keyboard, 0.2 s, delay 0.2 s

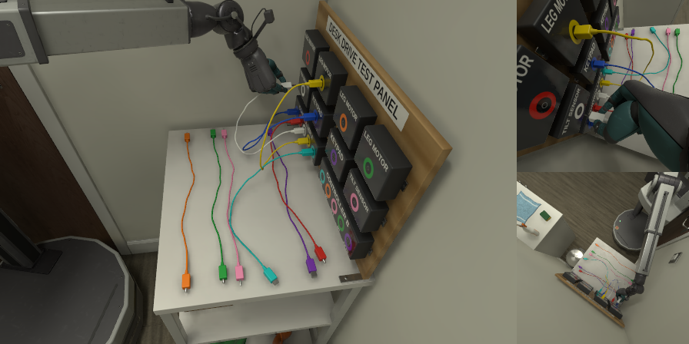R 79 446 765, 60 61 52, 15 55 -82, 0, tips 16 36 121, 16 63 122, 7 33 70, -8 29 65, -17 31 56. Base. Camera 644, 2 72 69, 100 -2 0

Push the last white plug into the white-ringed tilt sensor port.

> d1
